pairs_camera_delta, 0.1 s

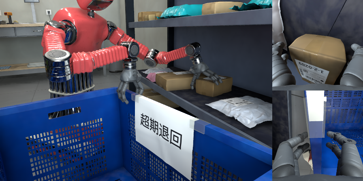R -25 41 1082, 3 96 27, -85 17 -51, 49, tips 18 -32 146, 18 33 146, -18 33 146, -18 -33 146. L 421 -25 1344, 36 93 9, -54 13 83, 126, tips 18 93 133, 18 -92 135, -18 -92 135, -18 91 135. Camera 785, -3 -96 -27

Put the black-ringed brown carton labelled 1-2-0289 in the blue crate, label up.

R: position x=+0 y=+0 z=+0 grip=-7 thumb thumb_x=+0 thumb_y=+1 thumb_z=+0 index index_x=+0 index_y=-1 index_z=+0 middle middle_x=+0 middle_y=-1 middle_z=+0 ring ring_x=+0 ring_y=+1 ring_z=+0 | L: position x=-6 y=-9 z=-9 rotation rx=+7.2 ry=-0.8 rz=-5.5 thumb thumb_x=+0 thumb_y=+0 thumb_z=+0 index index_x=+0 index_y=-1 index_z=+0 middle middle_x=+0 middle_y=+0 middle_z=+0 ring ring_x=+0 ring_y=+1 ring_z=-1
